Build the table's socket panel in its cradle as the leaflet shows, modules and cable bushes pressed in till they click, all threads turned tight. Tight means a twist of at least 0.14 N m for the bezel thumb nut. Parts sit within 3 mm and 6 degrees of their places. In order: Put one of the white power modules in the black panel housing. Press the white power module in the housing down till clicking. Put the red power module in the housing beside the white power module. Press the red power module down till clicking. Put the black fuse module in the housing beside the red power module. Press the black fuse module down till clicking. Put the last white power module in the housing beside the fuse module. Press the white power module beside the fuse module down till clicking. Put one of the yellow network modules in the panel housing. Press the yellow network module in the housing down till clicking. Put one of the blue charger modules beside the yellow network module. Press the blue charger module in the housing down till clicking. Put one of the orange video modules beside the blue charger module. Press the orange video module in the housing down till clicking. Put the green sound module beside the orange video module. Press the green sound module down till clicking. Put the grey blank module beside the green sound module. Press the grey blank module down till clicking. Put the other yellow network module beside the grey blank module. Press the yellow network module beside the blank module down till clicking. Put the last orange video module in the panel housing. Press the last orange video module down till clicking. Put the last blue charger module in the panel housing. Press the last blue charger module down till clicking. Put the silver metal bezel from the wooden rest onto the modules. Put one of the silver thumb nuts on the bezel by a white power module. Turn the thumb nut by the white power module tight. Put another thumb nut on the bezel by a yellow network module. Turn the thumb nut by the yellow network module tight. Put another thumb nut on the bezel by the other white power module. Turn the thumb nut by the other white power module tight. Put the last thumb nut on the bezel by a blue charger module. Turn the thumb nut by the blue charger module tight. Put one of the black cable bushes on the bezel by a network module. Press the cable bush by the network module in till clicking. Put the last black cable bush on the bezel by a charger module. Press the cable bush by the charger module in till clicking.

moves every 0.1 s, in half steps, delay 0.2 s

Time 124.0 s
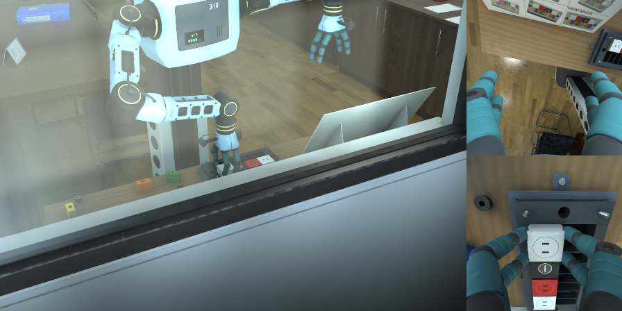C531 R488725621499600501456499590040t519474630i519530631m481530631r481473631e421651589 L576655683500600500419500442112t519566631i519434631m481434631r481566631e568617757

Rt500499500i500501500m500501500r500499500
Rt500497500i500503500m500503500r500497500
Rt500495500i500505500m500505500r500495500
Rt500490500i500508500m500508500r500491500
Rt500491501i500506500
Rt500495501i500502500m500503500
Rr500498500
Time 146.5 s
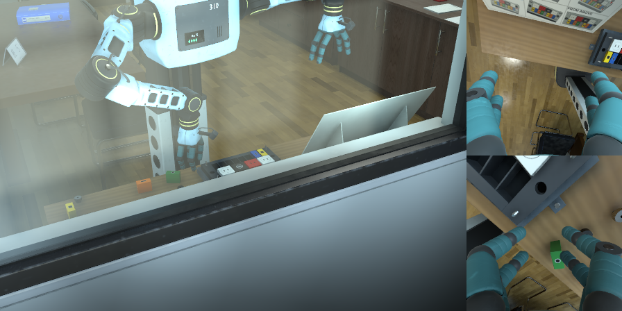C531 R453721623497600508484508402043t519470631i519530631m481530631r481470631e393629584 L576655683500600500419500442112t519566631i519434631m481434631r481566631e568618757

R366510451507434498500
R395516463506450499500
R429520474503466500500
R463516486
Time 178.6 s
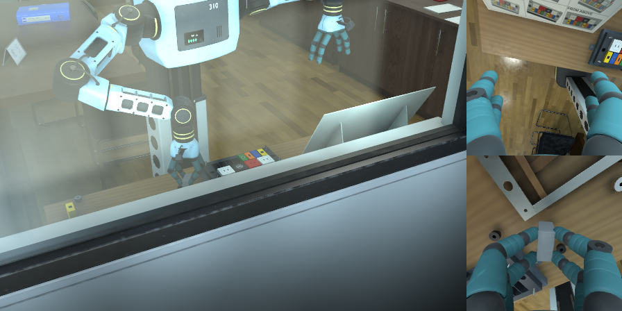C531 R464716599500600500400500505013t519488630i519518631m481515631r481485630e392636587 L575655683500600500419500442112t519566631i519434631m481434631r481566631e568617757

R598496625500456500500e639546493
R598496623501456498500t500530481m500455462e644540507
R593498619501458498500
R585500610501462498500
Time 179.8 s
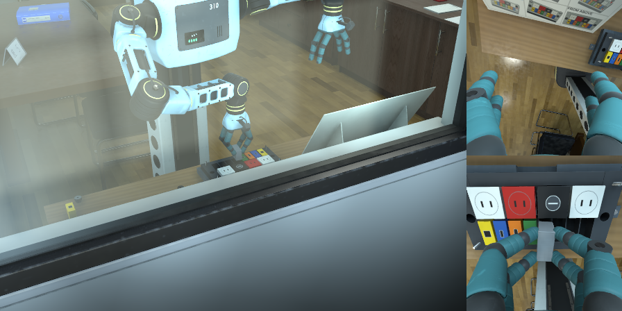C531 R496717639500600500409500458013t519488630i519518631m481515631r481485630e437650591 L576655683500600500419500442112t519566631i519434631m481434631r481566631e568617757

hold
hold
R496498499
hold
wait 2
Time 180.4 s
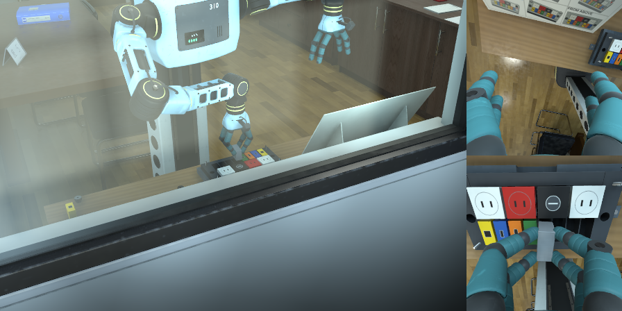C531 R496717639500600500409500458013t519488630i519518631m481515631r481485630e437650591 L576655683500600500419500442112t519566631i519434631m481434631r481566631e568617757

R497506500500494500500
R498510503499488502500
R498514503
R499516502
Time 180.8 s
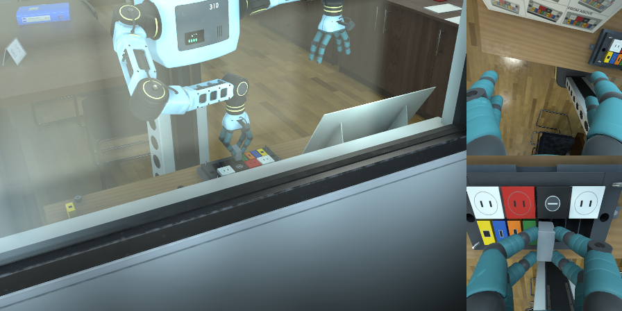C531 R496718639499600500411499454013t519488630i519518631m481515631r481485630e437650591 L576655683500600500419500442112t519566631i519434631m481434631r481566631e568617757

R497518500
R497518500t500530482i500454464m500454461r500543468
R497518500
R497516500
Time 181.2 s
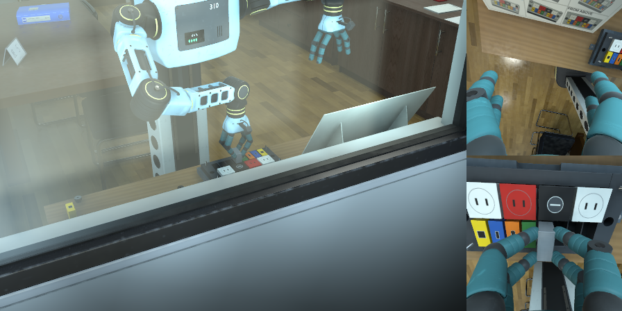C531 R496721639499600500412499453013t519488630i519518631m481515631r481485630e438651592 L576655683500600500419500442112t519566631i519434631m481434631r481566631e568617757

R497512500
hold
hold
hold
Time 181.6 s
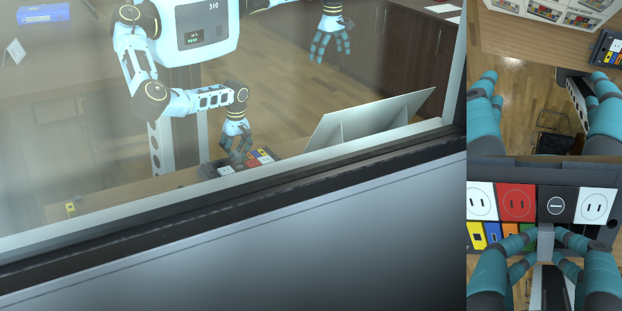C531 R496723639499600500412499453013t519488630i519518631m481515631r481485630e438652593 L576655683500600500419500442112t519566631i519434631m481434631r481566631e568617757

hold
Rt500523488i500462476m500462474r500535479
Rt500508497i500485495m500485494r500513495
Rt500499500i500501500m500501500r500499500
Rt500497500i500503500m500503500r500497500
Rt500496500i500505500m500505500r500496500
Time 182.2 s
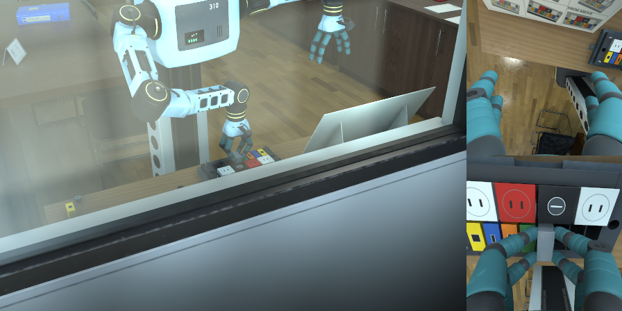C531 R496723639499600500412499453015t519487631i519518631m481515631r481484630e438652593 L576655683500600500419500442112t519566631i519434631m481434631r481566631e568617757

Rt500490500i500509500m500509499r500491500
Rt500490500i500507500
Rt500494500i500502500m500505500r500496500
Rm500501500
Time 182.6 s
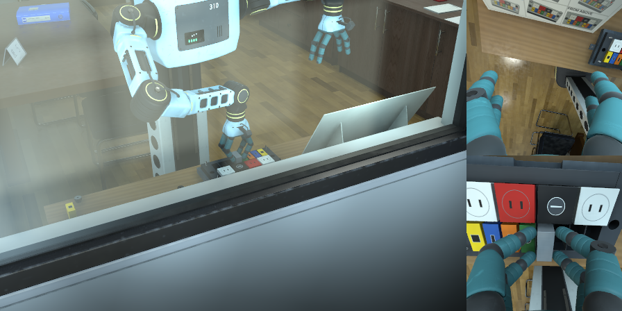C531 R496723639499600500412499453029t519479631i519525631m481522631r481478631e438652593 L576655683500600500419500442112t519566631i519434631m481434631r481566631e568617757

Ri500498500
hold
hold
R497478500
R497460500
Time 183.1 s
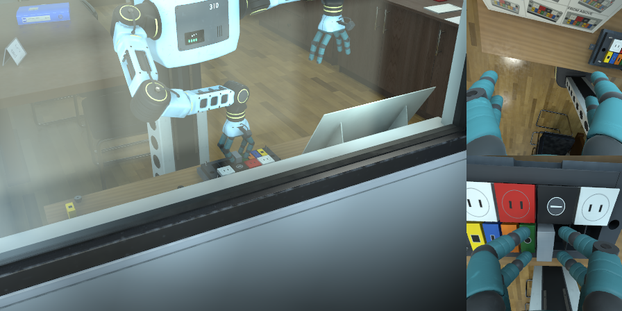C531 R496723639499600500412499453033t519475631i519525631m481525631r481475631e438652593 L576655683500600500419500442112t519566631i519434631m481434631r481566631e568617757

R490462497501500498500
R482478491
R471490485
R465496483
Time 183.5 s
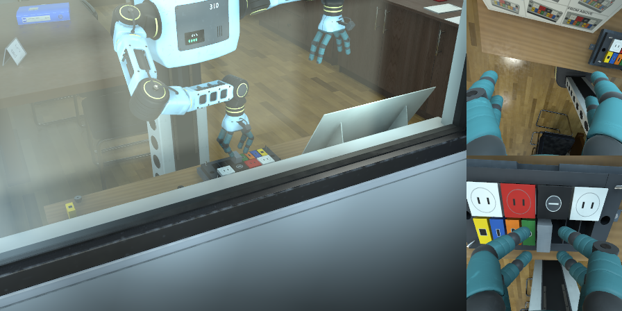C531 R495718638500600500412500453033t519475631i519525631m481525631r481475631e436650591 L576655683500600500419500442112t519566631i519434631m481434631r481566631e568617757

R471514488
R484530495
R493536500
R497528500
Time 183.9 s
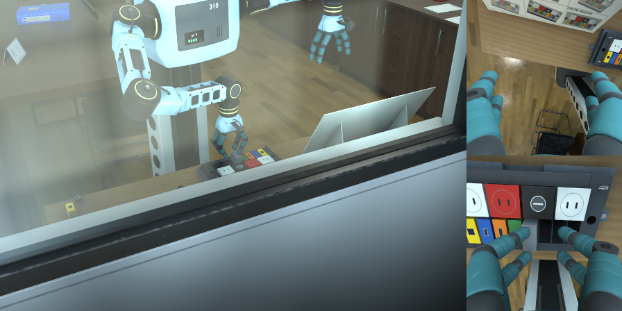C531 R490720636500600500412500453033t519475631i519525631m481525631r481475631e431650589 L575655683500600500419500442112t519566631i519434631m481434631r481566631e568617757

R497526500r500500501
R496526499
R496530499t500499501
R496528499
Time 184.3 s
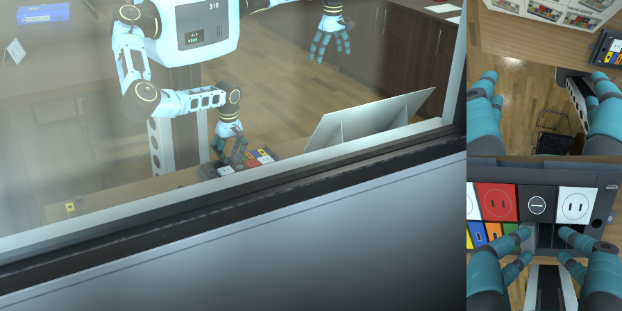C531 R490723636501600501412501453032t519476630i519525631m481525631r481476630e431651590 L576655684500600500419500442112t519566631i519434631m481434631r481566631e568617757

R496522499499500502500
Rr500498502
Rt500497502r500497502
Rt500496502
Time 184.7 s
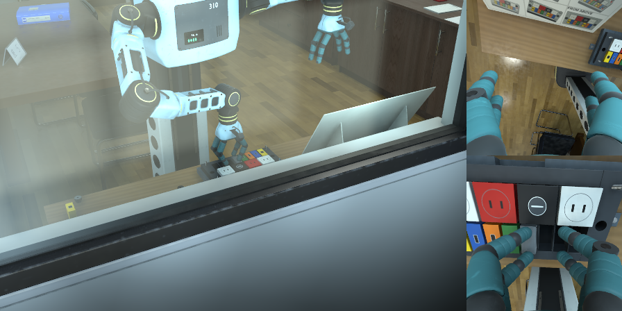C531 R491724636502600501412503453031t519478630i519525631m481525631r481478630e431651590 L575655684500600500419500442112t519566631i519434631m481434631r481566631e568617757

Rr500496502
R494518498t499490502i500505500m500505500r500490502
R494502498t499488502r500489502
R492484497t499487502r500488502
R480476490t500488502r500489502
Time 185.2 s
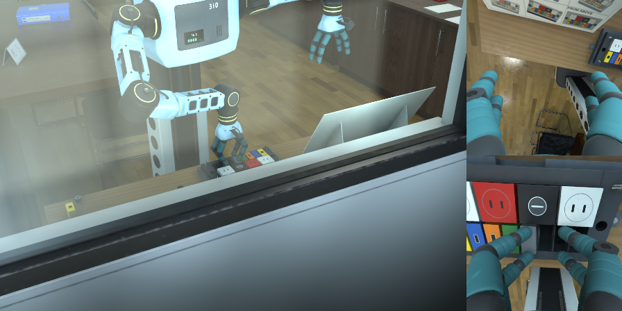C531 R490724636502600501412502453037t519475631i519528631m481528631r481475631e430651590 L575655683500600500419500442112t519566631i519434631m481434631r481566631e568617757

R459472481t500496500r500496500
R423480466t501504499r500502499
R394490451t500506499r500504499
R372498440r500504499
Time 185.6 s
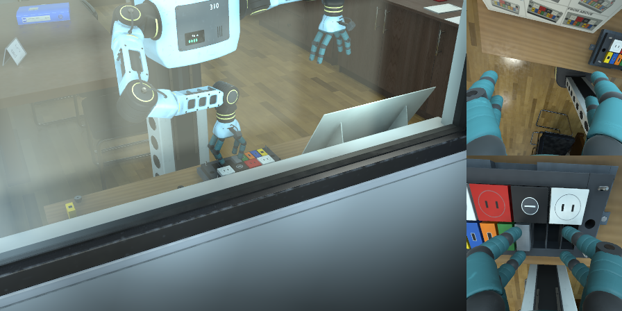C531 R486721634501600500412501453049t518464632i519530631m481529631r481466632e424648587 L576655683500600500419500442112t519566631i519434631m481434631r481566631e568618757

R363502435
R359504435
R357504433499502502500
R357502433
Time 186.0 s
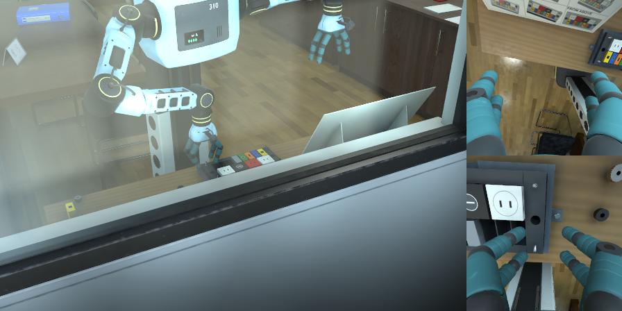C531 R464720623501600500412501453043t518470631i519530631m481530631r481470631e398640586 L575655683500600500419500442112t519566631i519434631m481434631r481566631e568618757

R357502433
R357502433502502501500
R357504433
R357504433
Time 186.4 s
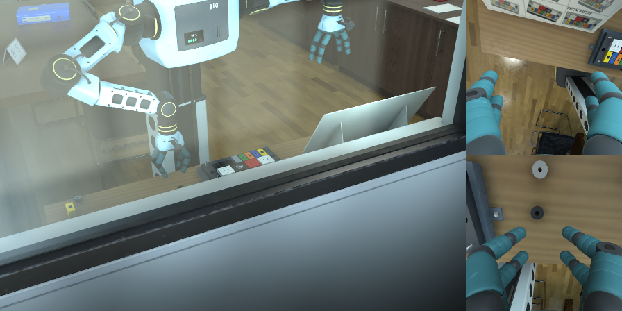C531 R439721611501600500411501454043t518470631i519530631m481530631r481470631e371626598 L575655683500600500419500442112t519566631i519434631m481434631r481566631e568617757

R358502432e429436589
R358502432499502502500e446442584
R358502432e462456572
R357502433e475460556
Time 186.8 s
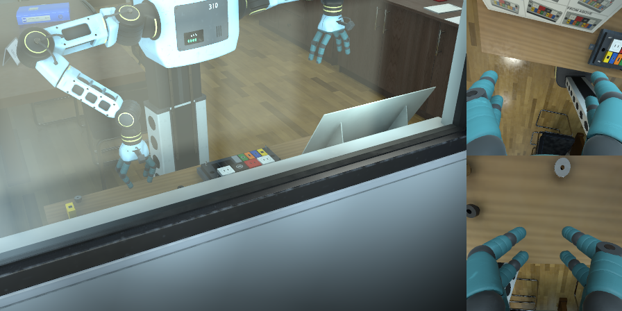C531 R411721598501600501411501455043t518470631i519530631m481530631r481470631e358614614 L575655683500600500419500442112t519566631i519434631m481434631r481566631e569617757

R360502433e484470541
R365504437e492480524
R378508442497500500500e496494512
R406514455e500502500
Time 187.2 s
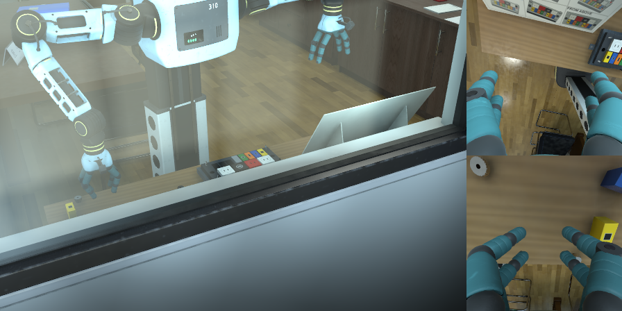C531 R389722587501600501411501455043t518470631i519530631m481530631r481470631e354608622 L575655683500600500419500442112t519566631i519434631m481434631r481566631e568617757

R435518470e502508494
R464516485499500502500
hold
hold
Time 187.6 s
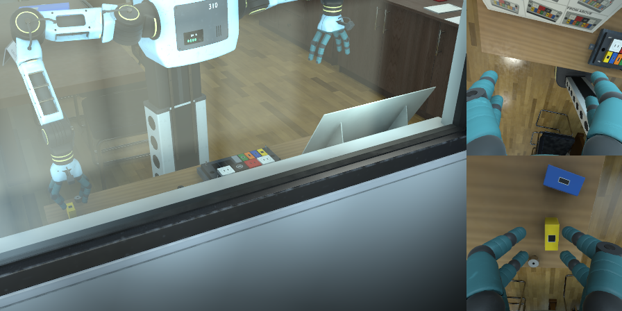C531 R373725580501600501410501455043t518470631i519530631m481530631r481470631e354609622 L575655683500600500419500442112t519566631i519434631m481434631r481566631e569618757

hold
hold
hold
R502500501
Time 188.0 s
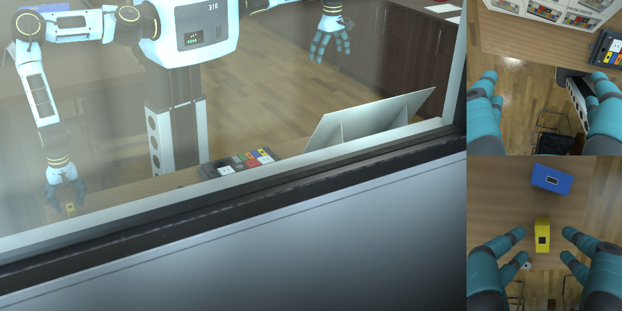C531 R372725579500600500410501456043t518470631i519530631m481530631r481470631e354609621 L575655683500600500419500442112t519566631i519434631m481434631r481566631e569618757

R503500502
hold
hold
hold
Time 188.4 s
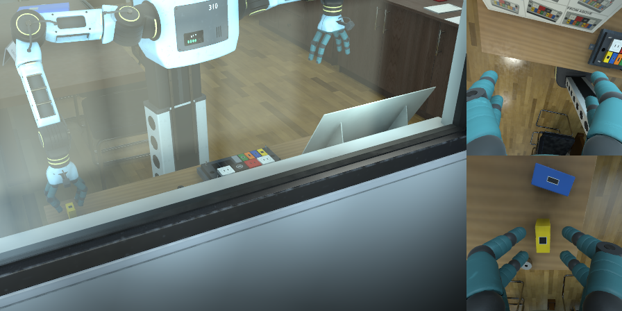C531 R372725579500600500410500456043t518470631i519530631m481530631r481470631e354609621 L575655683500600500419500442112t519566631i519434631m481434631r481566631e569618757

R500510503t500506500i500495500m500495500r500505500
R502520504
R502526504t500506500i500495500m500495500
R500524503t500506500i500495500m500495500r500505500
Rt500506500i500495500m500495500r500505500
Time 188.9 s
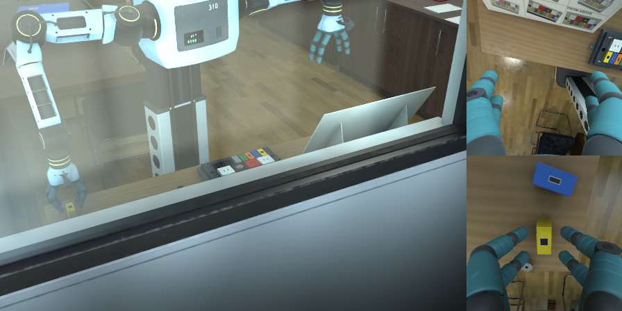C531 R372728580500600500410501456034t518476631i519526631m481525631r481474631e355610619 L575655683500600500419500442112t519566631i519434631m481434631r481566631e569618757

R499506502t500506500i500495500m500495500r500505500
Rt500506500i500495500m500495500r500505500
Rt500506500i500495500m500495500r500505500
Rt500506500i500495500m500495500r500505500
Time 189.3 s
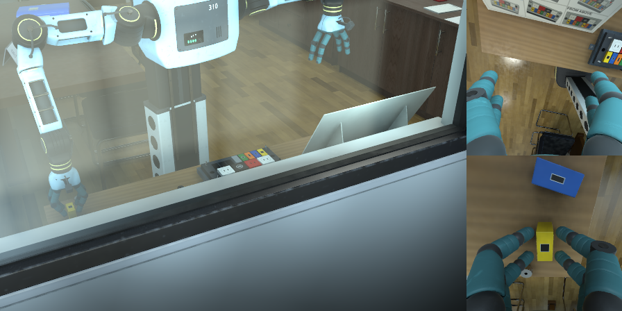C531 R372730580500600500410501456023t518482631i519521631m481521631r481479631e356611618 L575655683500600500419500442112t519566631i519434631m481434631r481566631e569618757

Rt500501499i500501500m500495500r500505500
Rm500500499r500505500
R502496501t500509496i500488496m500489496r500510496
R508476503t500522490i500468484m500470484r500528485
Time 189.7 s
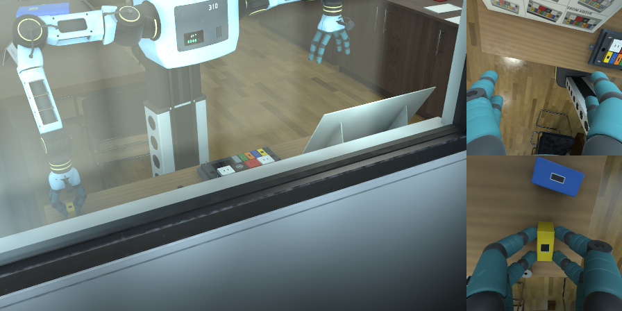C531 R372730580500600500410500456019t518485632i519520632m481517632r481483631e356611618 L575655683500600500419500442112t519566631i519434631m481434631r481566631e569618757

R520456507t500532481i500455469m500456469r500541470
R555450520t500533479i500453464m500454464r500543466
R594458532
R627472542r500542467e502510494
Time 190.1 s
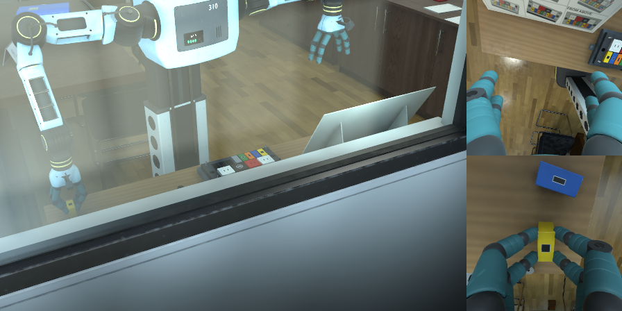C531 R375725580500600500410500456014t518488630i519518631m481516631r481486630e354608621 L575655683500600500419500442112t519566631i519434631m481434631r481566631e569618757

R643486547500502500500
R650494547
R654498549
R654500552
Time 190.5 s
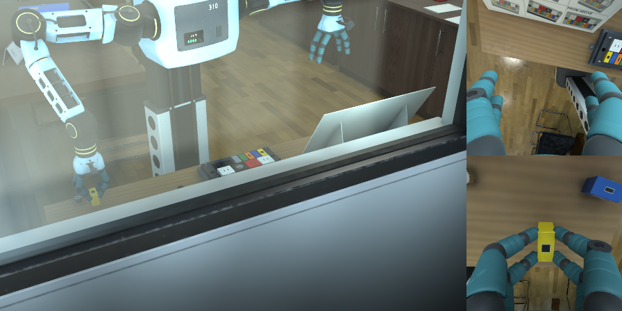C531 R397721587500600500410500456013t518488630i519518631m481516631r481486630e356611618 L575655683500600500419500442112t519566631i519434631m481434631r481566631e569618757

R653500554
R652498558
R651494563e595564409
R646490569
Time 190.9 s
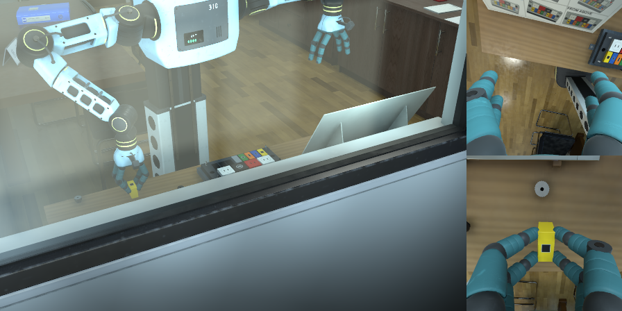C531 R424721596499600500410500456013t518488630i519518631m481516631r481486630e366621602 L575655683500600500419500442112t519566631i519434631m481434631r481566631e569618757

R642488578
R636488586501502498500t500531480
R634486592
R632484594e656562471
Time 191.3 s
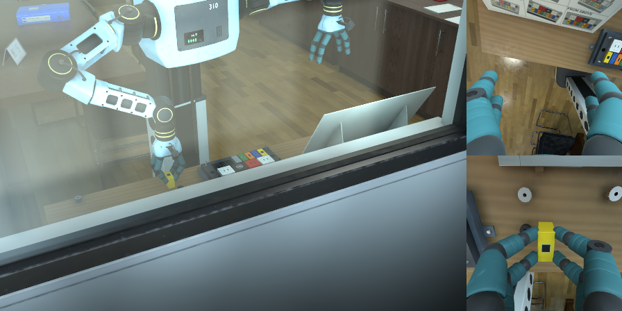C531 R453719610499600500410499457013t518488630i519518631m481516631r481486630e387633588 L575655683500600500419500442112t519566631i519434631m481434631r481566631e568617757

R629484594e664554487
R625484590
R614488585
R591496569
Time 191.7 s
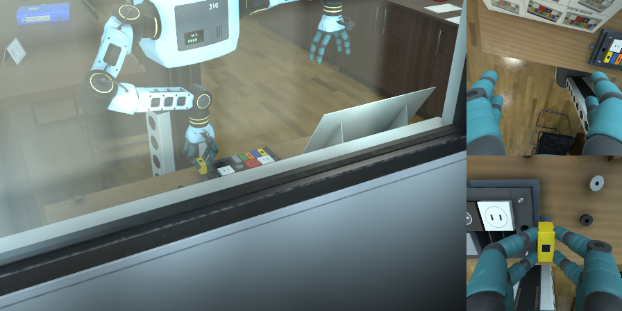C531 R477717626499600500410499457013t518488630i519518631m481516631r481486630e415644585 L576655683500600500419500442112t519566631i519434631m481434631r481566631e568617757

R564502549
R533504526
hold
hold
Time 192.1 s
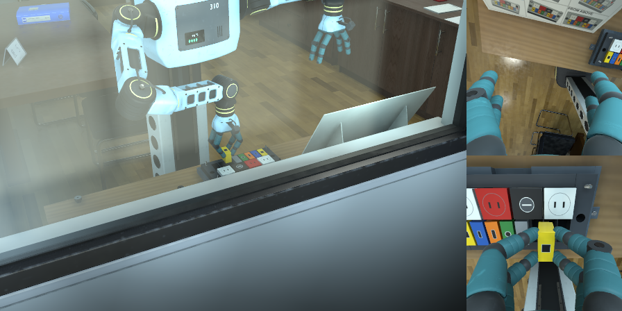C531 R490717636499600500410499457013t518488630i519518631m481516631r481486630e431649589 L576655683500600500419500442112t519566631i519434631m481434631r481566631e568617757

R497500500
hold
Rt500531481i500453463m500454463
hold
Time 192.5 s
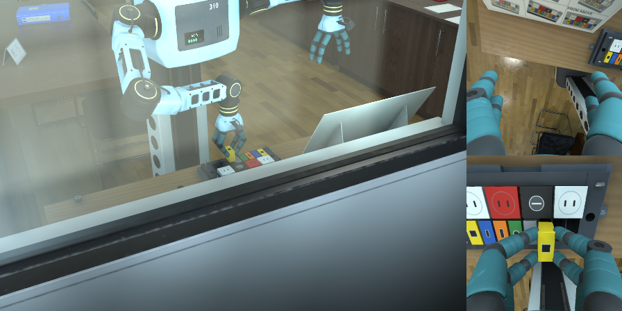C531 R491717636500600501410500457013t518488630i519518631m481516631r481486630e432649589 L576655683500600500419500442112t519566631i519434631m481434631r481566631e568617757

hold
R496500499
hold
R496500499
hold
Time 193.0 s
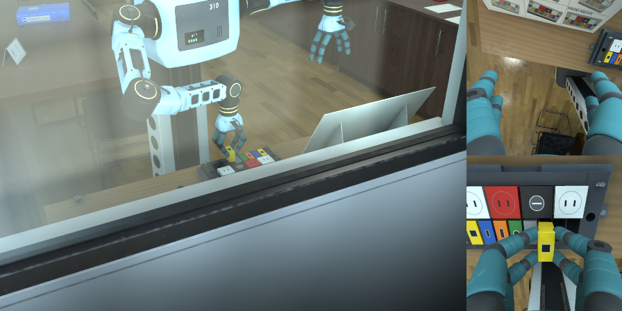C531 R491717636500600501410500457013t518488630i519518631m481516631r481486630e431649589 L576655683500600500419500442112t519566631i519434631m481434631r481566631e568618757

hold
R499504502498498503500
R500508503496496505500
R500514503
R499516502499496502500
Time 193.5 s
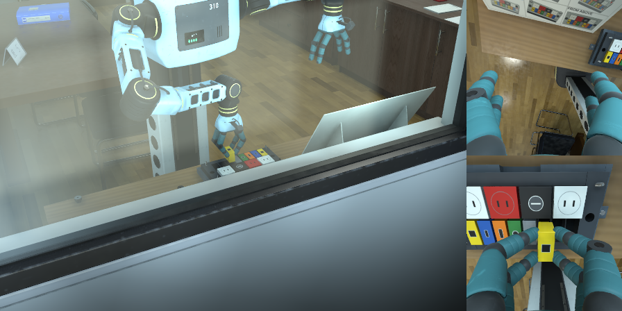C531 R491717636499600500410499457013t518488630i519518631m481516631r481486630e433649589 L576655683500600500419500442112t519566631i519434631m481434631r481566631e568618757

R497518500t500530482
R497516500
R497516500
R497516500
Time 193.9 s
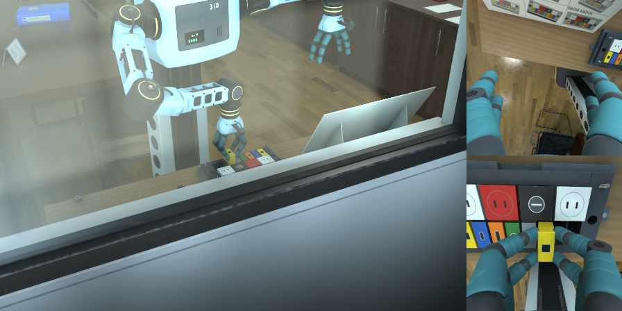C531 R491721636498600499411498455013t518488630i519518631m481516631r481486630e433650590 L576655683500600500419500442112t519566631i519434631m481434631r481566631e568618757

hold
R497506500
hold
hold
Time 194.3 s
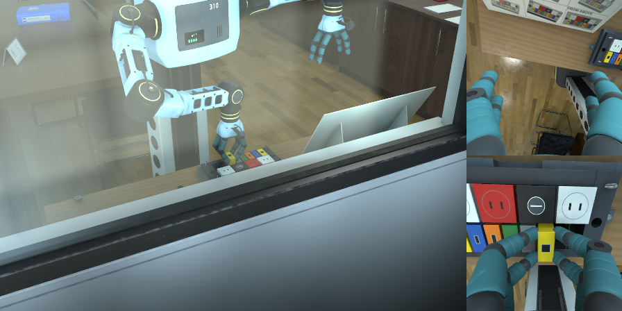C531 R491723636498600499411497455013t518488630i519518631m481516631r481486630e433651591 L576655683500600500419500442112t519566631i519434631m481434631r481566631e568618757

hold
Rt500516493i500472486m500472486r500525487
Rt500501500i500501500m500499500r500499500
Rt500498500i500502500m500502500r500498500
Rt500496500i500504500m500504500r500496500
Rt500491500i500507500m500508500r500492500
Rt500489500i500507499m500508499r500491500
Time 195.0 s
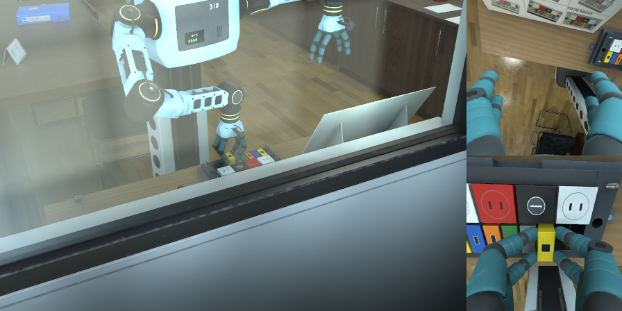C531 R491723636498600499411498455020t518485631i519521631m481519631r481483630e433651591 L576655683500600500419500442112t519566631i519434631m481434631r481566631e568617757

Rt500493501i500503500m500504500r500494501
Rt500497500
hold
Ri500499500
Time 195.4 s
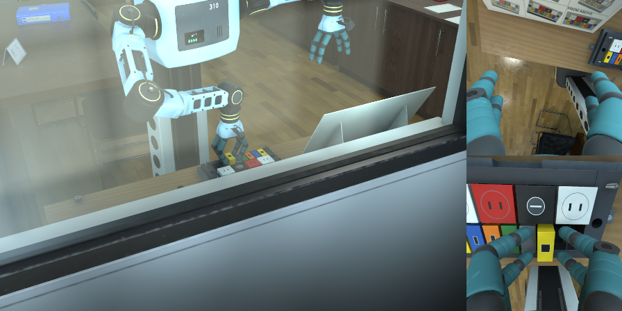C531 R491723636498600499411498455034t518475631i519526631m481525631r481475631e433651591 L576655683500600500419500442112t519566631i519434631m481434631r481566631e568617757

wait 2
R497478500
R496460499
R490460497500500497500
R480478493501500496500
R470490487
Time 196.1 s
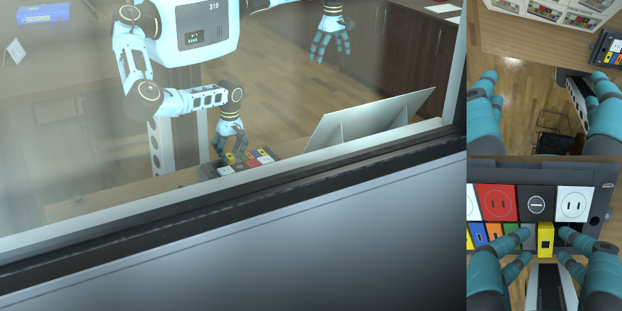C531 R491719636498600499411498455033t518475631i519525631m481525631r481475631e433649589 L576655683500600500419500442112t519566631i519434631m481434631r481566631e568617757

R464498485
R471514488
R483532492
R494536498
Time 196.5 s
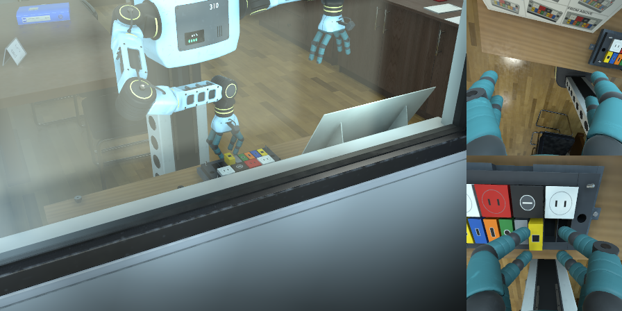C531 R485718634500600499411500455033t518475631i519525631m481525631r481475631e427648587 L575655683500600500419500442112t519566631i519434631m481434631r481566631e568618757

R497530500
R497526500
R496524499t500500501
R494528498
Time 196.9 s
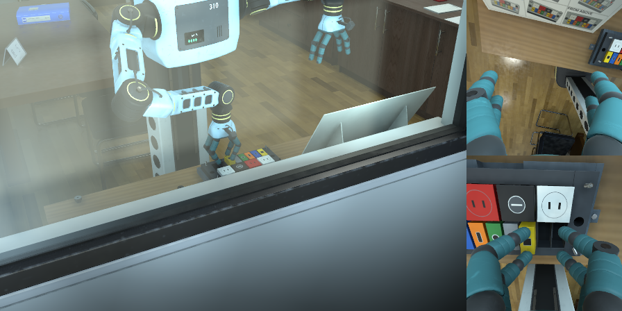C531 R485722634500600500411500455033t518476630i519525631m481525631r481476631e426649588 L576655683500600500419500442112t519566631i519434631m481434631r481566631e568617757

R496526499
R494522501
Rt501498501r500498501
hold
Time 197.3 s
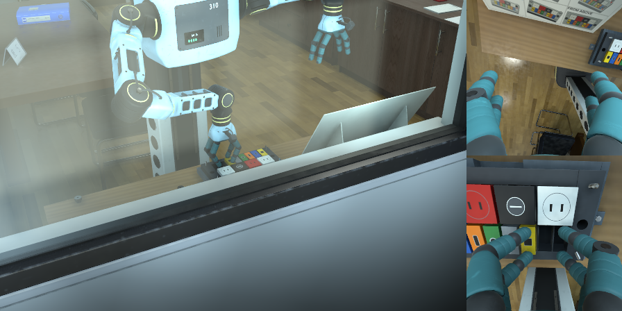C531 R485724634502600500411501455032t518477631i519525631m481525631r481477630e426650589 L575655683500600500419500442112t519566631i519434631m481434631r481566631e568617757

Rt501497502r500497502
Rt501496502r500496502
R493518500t501490502i500505500m500505500r500491502
R494502498t501489502r500489502
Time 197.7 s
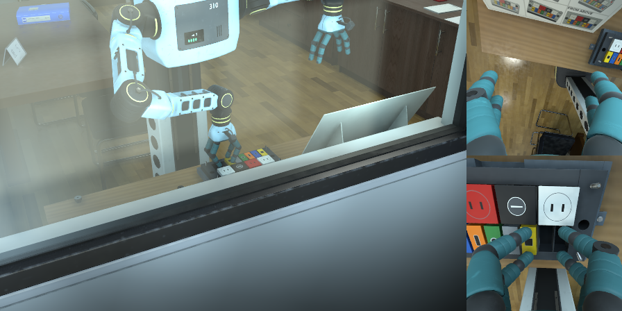C531 R485724634503600500411502455032t519477630i519525631m481525631r481477630e425650589 L575655683500600500419500442112t519566631i519434631m481434631r481566631e569617757

R491486496501502506500t500488502i500504500r500488502
R479476484499506504500t500489501r500490502
R462472468500510503500t500495500r500497500
R431480439499520502500t500503499r500503499
